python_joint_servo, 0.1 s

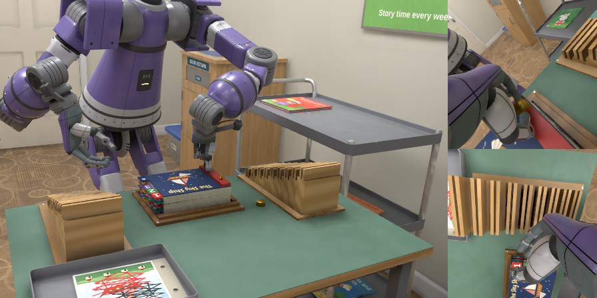R joints 5 36 32 131 67 -99 145, 365 -309 181, 64 65 -42, -30 -30 -91, 28, tips 15 26 125, 21 68 126, 4 69 125, -12 69 121. L joints 93 7 -101 81 -83 101 44, 353 7 73, 0 0 -100, 82 -57 0, 10, tips 19 -28 107, 17 -64 108, 6 -44 66, -10 -40 59. Torso joints 457. Base. Camera 1293 -787 538, -70 64 -31, 66 75 4
right.servo_j([0.086, 0.626, 0.555, 2.278, 1.167, -1.733, 2.533])
right.gripper.move(0.028)
right.move_thumb(0.015, 0.026, 0.125)
right.move_index(0.021, 0.068, 0.126)
right.move_middle(0.004, 0.069, 0.125)
right.move_ring(-0.012, 0.069, 0.121)
left.servo_j([1.631, 0.119, -1.762, 1.421, -1.441, 1.771, 0.759])
left.gripper.move(0.010)
left.move_thumb(0.019, -0.028, 0.107)
left.move_index(0.017, -0.064, 0.108)
left.move_middle(0.006, -0.044, 0.066)
left.move_ring(-0.010, -0.040, 0.059)
torso.move(0.457)
base.move(0.000, 0.000, 0.000)

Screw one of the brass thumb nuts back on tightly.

right.servo_j([0.087, 0.626, 0.555, 2.278, 1.168, -1.733, 2.533])
right.move_index(0.021, 0.069, 0.126)
right.move_middle(0.004, 0.068, 0.125)
right.move_ring(-0.012, 0.068, 0.121)
left.servo_j([1.674, 0.054, -1.858, 1.498, -1.571, 1.833, 0.470])
left.gripper.move(0.000)
left.move_thumb(0.021, -0.053, 0.093)
left.move_index(0.024, -0.039, 0.092)
left.move_middle(0.006, -0.044, 0.064)
left.move_ring(-0.010, -0.041, 0.057)
